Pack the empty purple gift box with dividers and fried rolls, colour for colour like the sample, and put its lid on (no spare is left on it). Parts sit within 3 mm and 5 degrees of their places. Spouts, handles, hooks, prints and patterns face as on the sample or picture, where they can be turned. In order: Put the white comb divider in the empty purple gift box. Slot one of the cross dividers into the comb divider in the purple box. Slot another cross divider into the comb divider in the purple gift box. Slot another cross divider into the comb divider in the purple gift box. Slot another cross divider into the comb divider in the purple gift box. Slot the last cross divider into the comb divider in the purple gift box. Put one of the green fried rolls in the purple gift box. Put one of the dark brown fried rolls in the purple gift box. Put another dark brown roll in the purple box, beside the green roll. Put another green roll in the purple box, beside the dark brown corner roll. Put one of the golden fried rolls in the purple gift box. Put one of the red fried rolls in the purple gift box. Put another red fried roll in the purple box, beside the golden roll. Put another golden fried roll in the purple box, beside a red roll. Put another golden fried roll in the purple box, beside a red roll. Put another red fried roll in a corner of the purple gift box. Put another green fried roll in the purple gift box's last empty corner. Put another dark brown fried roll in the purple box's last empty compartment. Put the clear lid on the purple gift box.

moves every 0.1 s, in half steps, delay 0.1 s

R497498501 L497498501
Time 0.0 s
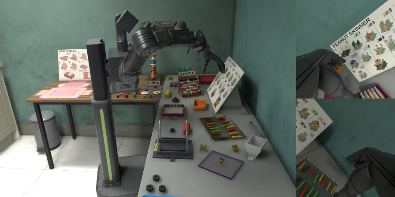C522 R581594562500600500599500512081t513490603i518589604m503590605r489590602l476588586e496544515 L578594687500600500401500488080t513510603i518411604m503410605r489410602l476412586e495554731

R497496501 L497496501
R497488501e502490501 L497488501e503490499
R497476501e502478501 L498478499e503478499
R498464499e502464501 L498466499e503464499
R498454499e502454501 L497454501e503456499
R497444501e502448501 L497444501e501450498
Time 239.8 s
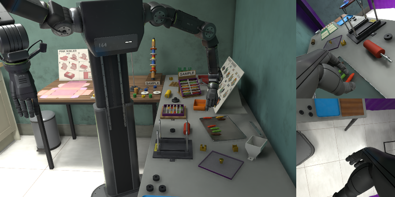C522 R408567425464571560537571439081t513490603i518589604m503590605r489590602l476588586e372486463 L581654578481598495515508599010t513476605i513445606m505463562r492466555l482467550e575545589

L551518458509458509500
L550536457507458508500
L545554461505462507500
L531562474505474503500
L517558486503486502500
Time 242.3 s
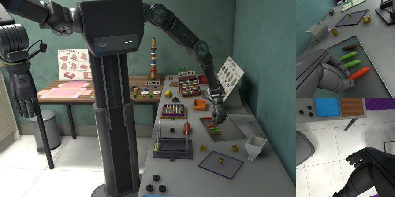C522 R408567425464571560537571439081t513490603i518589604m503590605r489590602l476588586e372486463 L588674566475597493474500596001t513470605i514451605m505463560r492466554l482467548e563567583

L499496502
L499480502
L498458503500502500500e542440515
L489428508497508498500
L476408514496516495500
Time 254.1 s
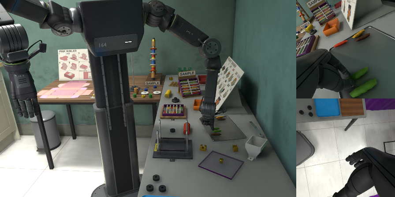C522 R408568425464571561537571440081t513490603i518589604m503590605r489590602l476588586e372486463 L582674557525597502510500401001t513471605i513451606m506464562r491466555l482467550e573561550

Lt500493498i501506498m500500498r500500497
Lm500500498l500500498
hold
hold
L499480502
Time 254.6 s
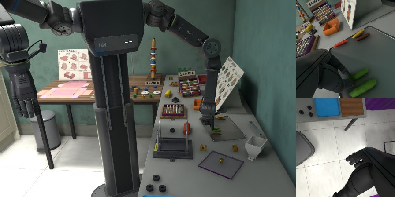C522 R408568425464571560537571440081t513490603i518589604m503590605r489590602l476588586e372486463 L582674557525597502510500401000t512470604i514451606m506463559r491466552l482467547e573561550

L498456503
L490424513497494501500
L481406526495488504500e546416549
L463412546493476508500
L447432562490468510500
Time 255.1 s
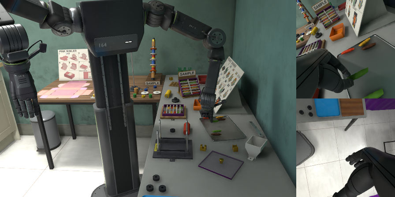C522 R408567425464571561537571440081t513490603i518589604m503590605r489590602l476588586e372486463 L579659560523597502517498401000t512469604i514452606m506463559r491466552l482467547e581547558

L437460575488460514500
L435478578487458515500
L434492580487458515500
L434496577485460515500t502495499m500500499r500499499
L434498577485458515500
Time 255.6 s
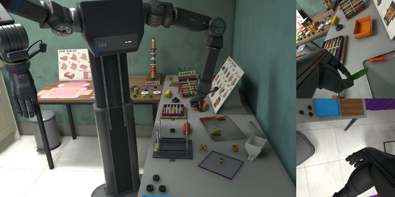C522 R408567425464571561537571439081t513490603i518589604m503590605r489590602l476588586e372486463 L566654575514599498543492410000t512469604i514452606m506463559r491466552l482467547e582540570

L433498579487458515500
L434498580487458515500
L434498580487460515500
L433498579485460515500
L434498577485460515500
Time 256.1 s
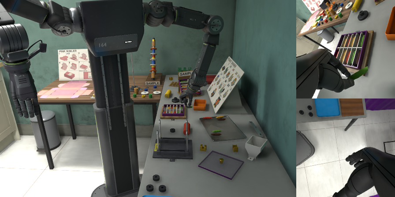C522 R408567425464571561537571439081t513490603i518589604m503590605r489590602l476588586e372486463 L551654592505599491570490429000t513470605i514452605m506463558r492465552l482467547e581536579

L438498573488462514500
L445498570489466512500
L446500568489466512500
L444500572487464511500
L439500576487462511500
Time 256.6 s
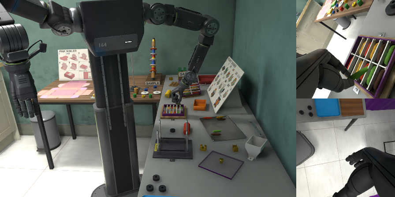C522 R408567425464571561537571440081t513490603i518589604m503590605r489590602l476588586e372486463 L537654609498598481589493454000t513470605i514452605m506463558r492465552l482467547e576539590

L436500577486460513500
L440504574485460510500
L442510571485464510500
L451518559489470508500
L462530543492478507500
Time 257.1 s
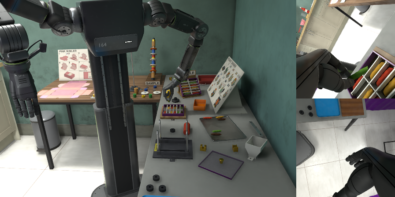C522 R408567425464571561537571440081t513490603i518589604m503590605r489590602l476588586e372486463 L525655623497596471598497479000t513470605i514452605m506463558r492465552l482467547e567543602

L476532526495486504500
hold
L495508504
hold
hold
L499508502504502500500
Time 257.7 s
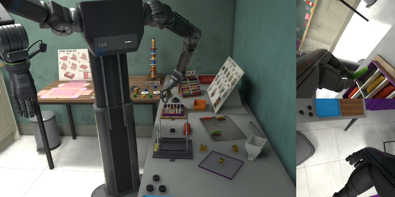C522 R408567425464571560537571439081t513490603i518589604m503590605r489590602l476588586e372486463 L521659627497595468599499488000t513470605i514452605m506463558r492465552l482467547e559550607

L498518503509502500500
L499526502
L497528501507500499500
L500528500503500499500
L499526502
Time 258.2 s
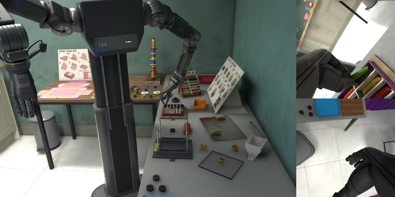C522 R408567425464571560537571439081t513490603i518589604m503590605r489590602l476588586e372486463 L521663628496596472599500487000t513470605i514452605m506463558r492465552l482467547e558553607

L499518502
L499510502
hold
Lt499494498i500505499
hold
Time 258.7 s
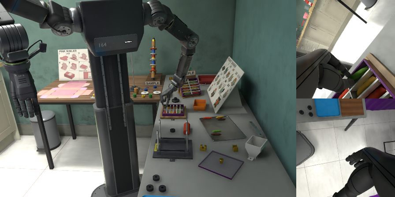C522 R408567425464571560537571439081t513490603i518589604m503590605r489590602l476588586e372486463 L521667628496596473599500487000t513470605i514452605m506463558r492465552l482467547e556557606

Lt500496499i500504499
Lt501499500i501502499
Lt501501500i500500499
Lt501502500i500499500
Lt501502500i500498500
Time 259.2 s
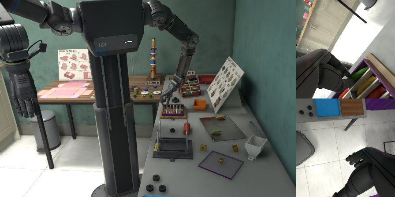C522 R408567425464571560537571439081t513490603i518589604m503590605r489590602l476588586e372486463 L521667628496596473599500487000t513470605i514451606m506463558r492465552l482467547e556557606

Lt500503500i500497500
Lt500505500i500495500m500500501r500500501l500500501
Li499496500m500500502r500500502
Ll500500501
Lt499501500m500500502r500500502l500500501
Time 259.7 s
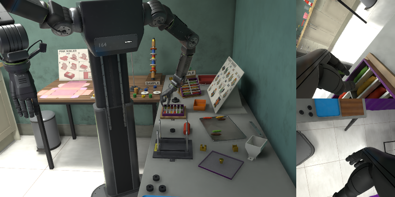C522 R408567425464571560537571439081t513490603i518589604m503590605r489590602l476588586e372486463 L521667628496596473599500487008t513475605i513446606m506463559r492465553l482467548e556557606

Ll500500501
Lm499500502l500500501
Lr500501501l501500501
hold
Lm500500501
hold
L499496502
L500480500
L504460497501502498500
L520442488505512496500
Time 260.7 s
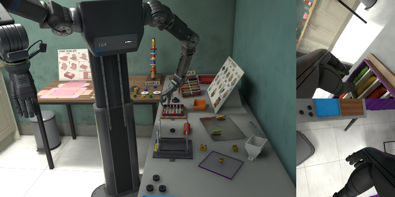C522 R408567425464571560537571439081t513490603i518589604m503590605r489590602l476588586e372486463 L521666628496596473599500487009t512477605i513445606m505464562r492466555l482467550e557556606

L540436477507524492500
L555448467508534491500
L563468462508540491500
L566486459509542489500
L565494461510542487500
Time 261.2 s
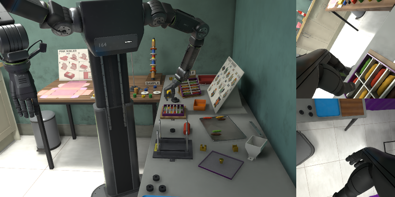C522 R408567425464571560537571439081t513490603i518589604m503590605r489590602l476588586e372486463 L530655623497598478595496469009t512477605i513445606m505464562r492466555l482467550e570543600

L565498461510540487500
L565498461510540487500
L566500459510540487500
L569500459510540487500e527492440
L569500459510542487500e519488458
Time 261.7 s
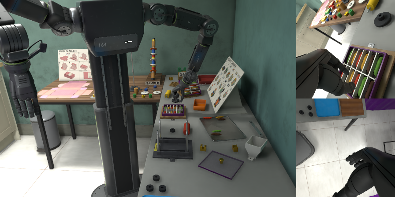C522 R408567425464571560537571439081t513490603i518589604m503590605r489590602l476588586e372486463 L544654614501599486580491440009t512477605i513445606m505464562r492466555l482467550e578539587

L570500461511542485500e511486481
L569502463512542484500e506488494
L572502462512542484500e502494501
L570502461511542485500
L568500460511542485500
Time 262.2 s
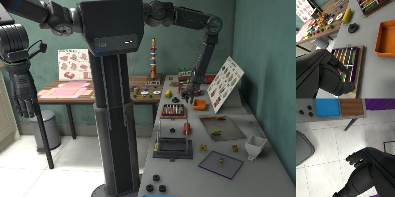C522 R408567425464571560537571439081t513490603i518589604m503590605r489590602l476588586e372486463 L559654605507599492556490418009t512477605i513445606m505464562r492466555l482467550e581536582

L566500459511542485500
L566500459511542485500
L565500461510542487500
L565502461510542487500
L564508463510542487500
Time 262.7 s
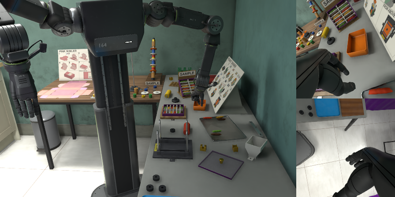C522 R408567425464571560537571440081t513490603i518589604m503590605r489590602l476588586e372486463 L575654596515599497526493404009t512477605i513445606m505464562r492466555l482467550e581537579

L564518463511540485500
L562538464510538487500
L556556465508536486500
L539564476505526491500
L519558487503514495500
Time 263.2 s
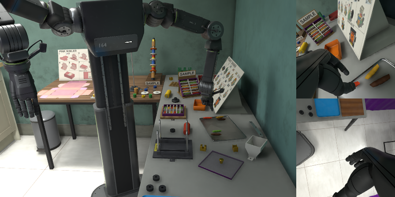C522 R408567425464571560537571439081t513490603i518589604m503590605r489590602l476588586e372486463 L589660587524597498496499400009t512477605i513445606m505464562r492466555l482467550e580545573

L504538497501506498500
L499518502
hold
hold
hold
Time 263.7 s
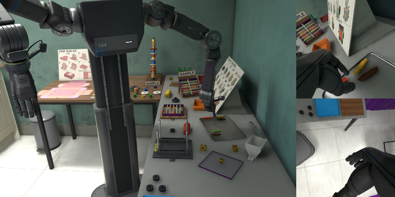C522 R408567425464571560537571439081t513490603i518589604m503590605r489590602l476588586e372486463 L592668586526597497489500401009t512477605i513445606m505464562r492466555l482467550e577553569

L510504494500496500500
L522510489500494500500
L527516488500492500500
L526518490498492499500
L519516495
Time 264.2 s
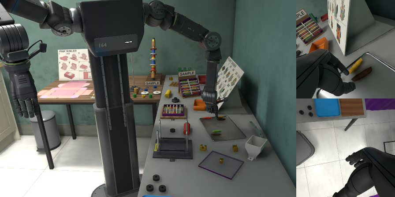C522 R408567425464571560537571439081t513490603i518589604m503590605r489590602l476588586e372486463 L595670584526597498492500400009t512477605i513445606m505464562r492466555l482467550e576555567

L509516496
L503516499
L499516502t500495500i500504500
L500512504t500493500i500506500
L501504507i501506500e498506492
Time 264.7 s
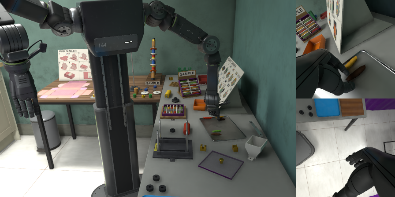C522 R408567425464571560537571439081t513490603i518589604m503590605r489590602l476588586e372486463 L597674583526597498494500400006t512474605i513447606m505464562r492466555l482467550e574559565

Lt500494500i501506500
Lt501496499i501503499
Lt501495498i501505498m500500498r500500499l500500499
Lr500500498l500500498
Lm500500497
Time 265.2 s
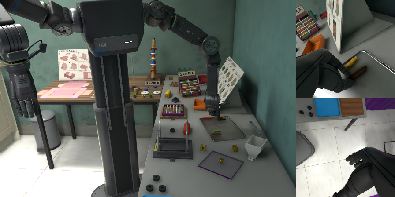C522 R408568425464571561537571440081t513490603i518589604m503590605r489590602l476588586e372486463 L598674584526596498494500400001t512471605i514451606m505464562r492466555l482467549e574560565

Li500503499r500500498
hold
L497496501
L497480501
L496456503500498500500
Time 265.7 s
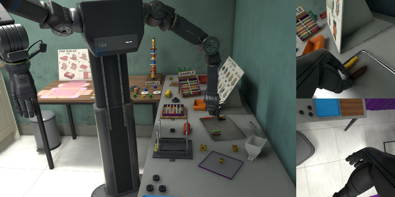C522 R408567425464571560537571439081t513490603i518589604m503590605r489590602l476588586e372486463 L597674584526597498494500400000t512470605i513451605m505463559r492466553l482467548e574560565

L487426507499492502500
L471406511495484504500
L452412517492474509500
L437434522489466512500
L426462525488460514500
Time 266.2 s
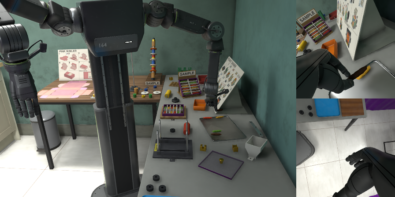C522 R408567425464571561537571440081t513490603i518589604m503590605r489590602l476588586e372486463 L592658586523597498505497400000t512470605i513451605m505463559r492466553l482467548e581544572

L423480528488458514500
L423490528488456514500
L423496530488456514500
L423498528488456514500
L422500529488458514500
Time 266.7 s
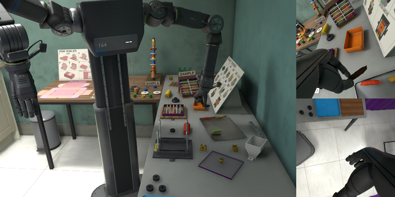C522 R408567425464571561537571440081t513490603i518589604m503590605r489590602l476588586e372486463 L575654591515599495536490407000t512470605i513451605m505463559r492466553l482467548e581536579

L422500529488458514500
L422500529488458514500
L422498529488458514500
L422498529488458514500
L422498529488458514500
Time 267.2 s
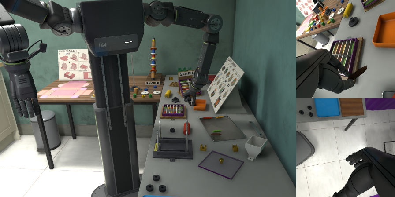C522 R408567425464571561537571439081t513490603i518589604m503590605r489590602l476588586e372486463 L556654598506599489567487427000t512470605i513451605m505463559r492466553l482467548e580535583

L423500528488458514500
L423500528488458514500
L423500528488458514500
L422500529488458514500
L422504529488458514500
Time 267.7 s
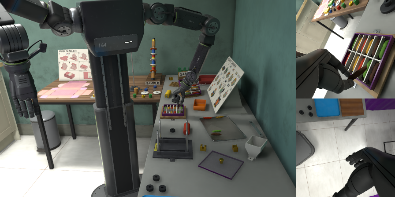C522 R408567425464571561537571440081t513490603i518589604m503590605r489590602l476588586e372486463 L541654603501598482586490451000t512470605i513451605m505463559r492466553l482467548e579538586

L424510529489458512500
L428516526489460512500
L444526522491468509500
L462532515493478505500
L479526509
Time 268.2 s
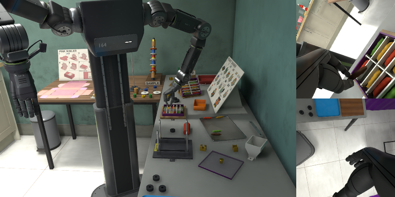C522 R408567425464571560537571439081t513490603i518589604m503590605r489590602l476588586e372486463 L525659609499597474598495479000t512470604i513451605m505463559r492466553l482467548e569545600

hold
hold
hold
L501508503502500501500
L503518504503498502500
L501526503503498502500
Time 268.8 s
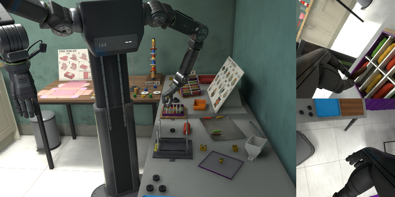C522 R408567425464571560537571440081t513490603i518589604m503590605r489590602l476588586e372486463 L524661609499596474598496481000t512470604i513451605m505463559r492466553l482467548e567547601

L500528500
L500526500502500501500
L499524502
L499516502
hold
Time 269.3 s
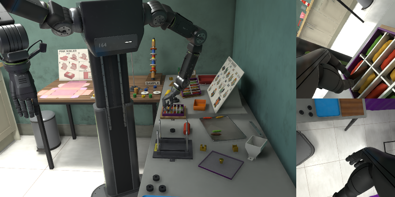C522 R408567425464571560537571439081t513490603i518589604m503590605r489590602l476588586e372486463 L524666609498597475598497482000t512470604i513451605m505463559r492466553l482467548e565552600

hold
hold
Lt501497499i500503499m500500499r500499499l500500499
Lt500499500i500501500r500500499l500500499
Lt500501500i500499500m500500501r500501500l500500501
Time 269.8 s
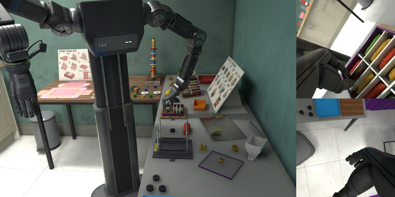C522 R408567425464571560537571439081t513490603i518589604m503590605r489590602l476588586e372486463 L524667609498597476598497482001t513471605i513451605m505463559r492466552l482467547e564553599

Lt500501500i500499500m500500501r500500501l500500501
Lt500502500i500498500
Lt500502500i500497500
Lt500504500i499495500
Lm500500501r500500501l500500501
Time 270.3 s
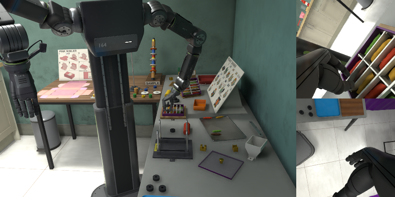C522 R408567425464571560537571439081t513490603i518589604m503590605r489590602l476588586e372486463 L524667609498597476598497482005t512473605i513449606m505463560r492466553l482467548e565553599

Lr500500502
Li500499500m500500502l500500501
Ll501500501
Lr500500501
hold
Ll500500501
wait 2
L499484502
L499464502501500498500
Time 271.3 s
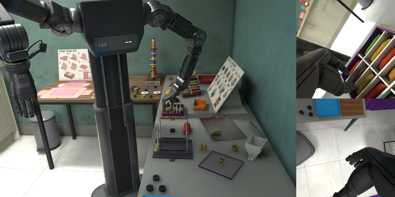C522 R408567425464571560537571439081t513490603i518589604m503590605r489590602l476588586e372486463 L524667609498597476598497482009t512476605i513445606m505463562r492466555l482467550e565553599

L503436504503498495500
L505414507507496492500
L508402511512492486500
L508400514517490482500e536404493
L508416514519490483500e528426486
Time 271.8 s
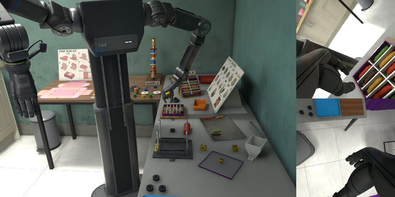C522 R408567425464571560537571439081t513490603i518589604m503590605r489590602l476588586e372486463 L526649611507598482598490485009t512476605i513445606m505463562r492466555l482467550e572536600

L504434514517492486500e528446474
L505448512514492487500e526466466
L505454512514492487500e525474464
L507460513514494487500e521478466
L505468512510496490500e516484472
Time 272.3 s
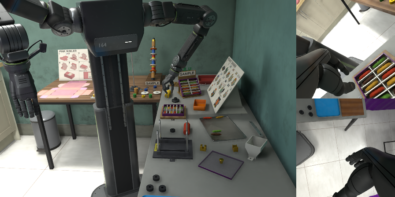C522 R408567425464571560537571439081t513490603i518589604m503590605r489590602l476588586e372486463 L528637613517598494598483489009t512476605i513445606m505463562r492466555l482467550e577528594

L502480508507498492500
hold
hold
hold
hold
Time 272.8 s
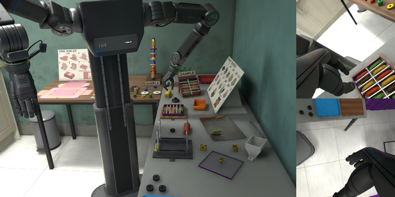C522 R408567425464571560537571439081t513490603i518589604m503590605r489590602l476588586e372486463 L528634615521598498597479490009t512476605i513445606m505463562r492466555l482467550e579526591

Lt502499500i500498500m500500501
Lt519491499i500484501m500501509r500501503
Lt537476489i502460495m498484533r499496523l500501508
Lt540461476i505449485m496443540r496465544l495488530
Lt522453465i508457480m499416517r494427533l487453534
Lt499458466i507476484m501425488r494419501l483433512
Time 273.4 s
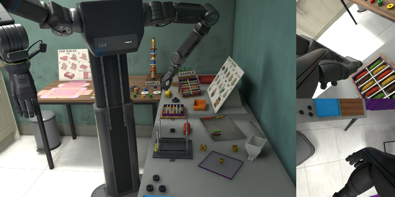C522 R408567425464571561537571440081t513490603i518589604m503590605r489590602l476588586e372486463 L528634615521598498597479490024t558439583i517393594m502411606r488433601l478454582e579526591

Li505489491r498450486l487447493
Lt495490491i502498498m501487489r500483489l496476489
Lt499503503i496514511m499510508r501502501l500495496
Lt497516511i492541522m499553519r501527513l502511507
Lt487527512i493563518m500583495r504567503l508543510
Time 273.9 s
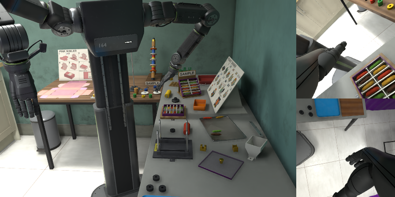C522 R408567425464571560537571439081t513490603i518589604m503590605r489590602l476588586e372486463 L528634615521598498597479490018t551417565i519392593m503380594r486387590l466402577e579526591

Lt476535504i498561506m502572464r506574470l513562487
Lt474532495i500537498m505536459r505549456l512549468
Lm502507481r502516469l509521466
Lt490512497i500505499m500502494
Lt495505498m500501497r500500495
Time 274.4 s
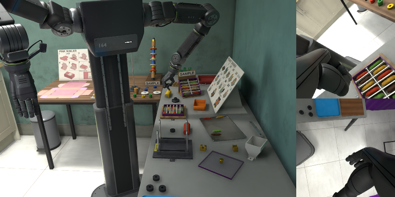C522 R408567425464571560537571439081t513490603i518589604m503590605r489590602l476588586e372486463 L528634615521598498597479490000t520460569i514458605m505463565r491467559l481467552e579526591

L498504499498498503500t498503498l501500498
L498514499500498509500
L498526499499498513500
L498532499503500515500
L500532500503500515500
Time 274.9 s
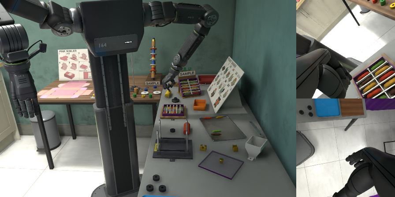C522 R408568425464571561537571440081t513490603i518589604m503590605r489590602l476588586e372486463 L528637614515599498598485491000t518463567i514460605m505464563r492466555l482467550e578527592

L500532500503500515500
L501532498502500517500
L499544497502500522500
L497560496504500530500
L497578498505502537500
